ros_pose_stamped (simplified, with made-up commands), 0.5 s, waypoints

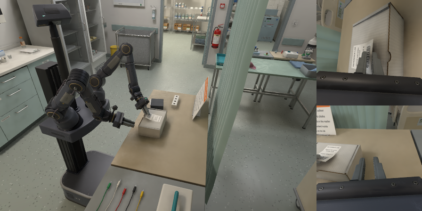R 479 -37 987, 88 31 -37, 33 -94 0, 18. L 495 180 927, 68 -47 -56, -66 -6 -75, 10. Base. Camera 946 -900 1771, -27 79 -55, 94 34 3
right_pose: {position: {x: 0.4795, y: -0.0365, z: 0.9866}, orientation: {x: -0.816, y: -0.140, z: -0.552, w: 0.094}}
right_gripper: {position: 0.0183}
left_pose: {position: {x: 0.4951, y: 0.1805, z: 0.9273}, orientation: {x: -0.572, y: 0.673, z: -0.453, w: 0.122}}
left_gripper: {position: 0.0103}
base: {forward: 0.0000, left: 0.0000, turn_left: 0.000}

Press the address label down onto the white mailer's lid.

right_pose: {position: {x: 0.4794, y: -0.0364, z: 0.9867}, orientation: {x: -0.816, y: -0.140, z: -0.552, w: 0.094}}
left_pose: {position: {x: 0.4680, y: 0.1789, z: 0.9353}, orientation: {x: -0.587, y: 0.675, z: -0.436, w: 0.097}}
